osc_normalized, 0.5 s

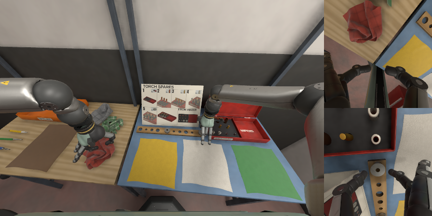R 543 -272 46, -4 0 -100, -100 7 4, 49, tips 0 -34 145, 23 96 135, 0 33 147, -23 103 129. L 362 274 194, 0 1 -100, 44 -90 -1, 28, tips 0 24 129, 23 -102 129, 0 -22 131, -23 -103 129. Base. Head 0 45. Camera 136 0 671, 70 0 -71, 0 -100 0

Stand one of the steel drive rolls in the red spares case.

[0.000, -0.003, -0.060, 0.000, 0.000, 0.000, 0.22, 0.000, 0.000, 0.000, 0.000, 0.000, 0.000, 0.000, 0.000, 0.000, 0.000, 0.000, 0.000, 0.000, 0.000, 0.000, 0.000, 0.000, 0.000, 0.55, 0.000, 0.000, 0.000, 0.000, 0.000, 0.000, 0.000, 0.000, 0.000, 0.000, 0.000, 0.000, 0.000, 0.000, 0.000, 0.000, 0.000]
